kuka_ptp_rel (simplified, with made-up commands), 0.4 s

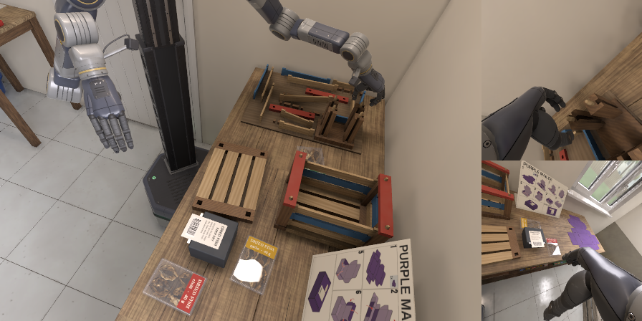R joints 83 28 -77 139 27 -103 18, 357 -234 313, 0 0 -100, 100 0 0, 96, tips 15 -12 123, 21 106 124, 4 106 125, -13 107 122, -28 104 102. L joints 85 49 -71 79 15 -70 28, 422 609 193, -19 18 -97, -70 -71 0, 49, tips 15 -14 124, 24 -79 125, 6 -79 125, -10 -40 66, -21 -39 60. Torso joints 695. Base. Camera 918 -219 826, -53 33 -78, 46 89 6

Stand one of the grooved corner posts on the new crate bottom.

R: PTP_REL {A1 -0.37, A2 0.25, A3 0.43, A4 0.05, A5 0.26, A6 -0.20, A7 0.21}
L: PTP_REL {A1 -0.06, A2 -3.21, A3 -1.57, A4 -4.51, A5 -3.01, A6 5.84, A7 1.06}
L: GRIP(48.6)
L: SET_thumb({thumb_x 0.0, thumb_y -1.8, thumb_z 0.0})
L: SET_index({index_x -0.1, index_y 1.5, index_z 0.0})
L: SET_middle({middle_x 0.0, middle_y 2.1, middle_z 0.0})
SET_torso({t1 -0.9})
